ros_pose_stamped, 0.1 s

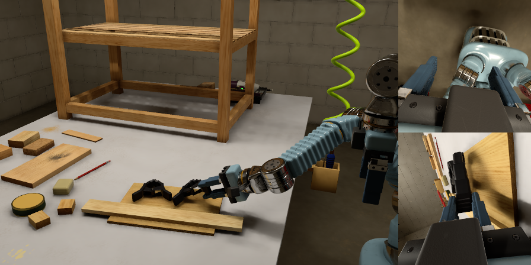R 680 71 64, 91 -9 -41, -41 0 -91, 27. L 280 250 251, 0 0 -100, 0 -100 0, 94. Camera 391 988 623, 30 -88 -37, -95 -32 1
right_pose: {position: {x: 0.6796, y: 0.0711, z: 0.0641}, orientation: {x: -0.576, y: 0.611, z: -0.409, w: 0.358}}
right_gripper: {position: 0.0274}
left_pose: {position: {x: 0.2799, y: 0.2496, z: 0.2507}, orientation: {x: 1.000, y: 0.000, z: -0.001, w: 0.001}}
left_gripper: {position: 0.0940}

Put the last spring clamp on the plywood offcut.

right_pose: {position: {x: 0.6791, y: 0.0712, z: 0.0637}, orientation: {x: -0.575, y: 0.609, z: -0.411, w: 0.358}}
right_gripper: {position: 0.0003}
left_pose: {position: {x: 0.2799, y: 0.2498, z: 0.2506}, orientation: {x: 1.000, y: 0.000, z: -0.001, w: 0.001}}
